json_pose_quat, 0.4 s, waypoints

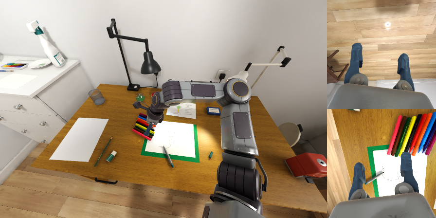R 410 -280 911, 31 26 -91, 51 -86 -7, 72. L 348 178 975, 3 -5 -100, -100 -6 -3, 72. Base. Head -60 49. Camera 199 -68 1368, 33 -57 -75, -87 -50 0
{"right": {"position": [0.410, -0.280, 0.911], "rotation": [0.088, -0.946, -0.250, -0.189], "gripper": 0.072}, "left": {"position": [0.348, 0.178, 0.975], "rotation": [0.007, 0.728, -0.685, 0.028], "gripper": 0.072}, "base": [0.000, 0.000, 0.000], "head": [-1.050, 0.851]}

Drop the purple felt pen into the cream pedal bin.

{"right": {"position": [0.428, -0.351, 0.837], "rotation": [0.124, -0.956, -0.011, -0.267]}, "left": {"rotation": [0.007, 0.728, -0.685, 0.027]}}
